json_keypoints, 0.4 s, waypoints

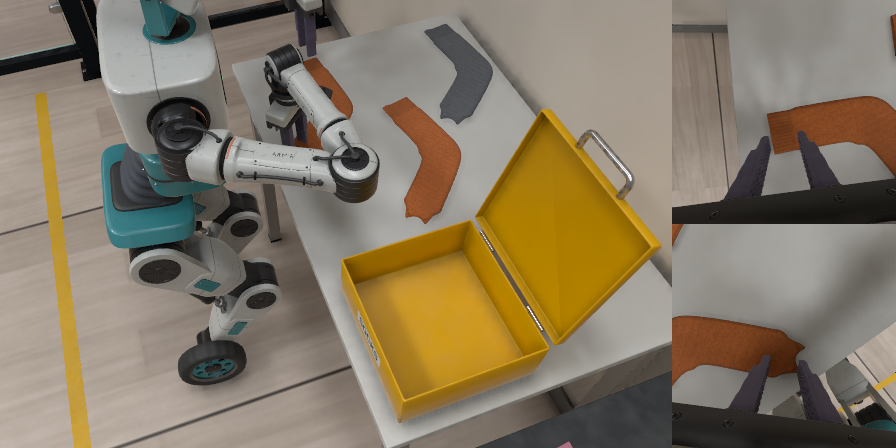R 289 -60 47, 6 6 -100, -69 -72 -9, 42. L 395 259 69, 2 -8 -100, 19 -98 9, 42. Base. Camera 110 -1053 1107, 16 57 -81, 96 -27 0
{"right": {"points": [281.7, -68.2, 166.2, 310.3, -38.1, 49.4, 267.4, -82.7, 44.0]}, "left": {"points": [392.8, 268.9, 188.4, 400.9, 228.4, 71.5, 388.8, 289.3, 66.2]}, "base": [0.0, 0.0, 0.000]}

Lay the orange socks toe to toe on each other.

{"right": {"points": [281.3, -68.7, 147.9, 309.9, -38.5, 31.1, 267.1, -83.1, 25.6]}, "left": {"points": [390.5, 274.3, 149.1, 399.3, 234.0, 32.2, 386.1, 294.7, 26.9]}, "base": [0.1, 0.0, 0.000]}
